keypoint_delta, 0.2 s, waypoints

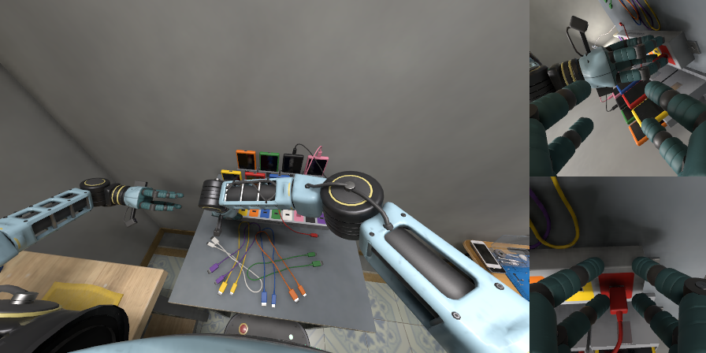R -126 568 334, 0 94 35, -99 -4 11, 22, tips 19 -18 131, 19 19 132, -19 21 133, -19 -15 131. L -283 470 313, 98 21 -1, -16 78 60, 43, tips 19 30 131, 19 -29 131, -19 -30 131, -19 30 131. Base. Camera 620, 0 75 67, 100 0 0

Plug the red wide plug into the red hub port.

R494490502514498499505501500t500499500i500500500m500500500r500500500 L500500500500504503501497497t500500500i500500500m500499499r500501500
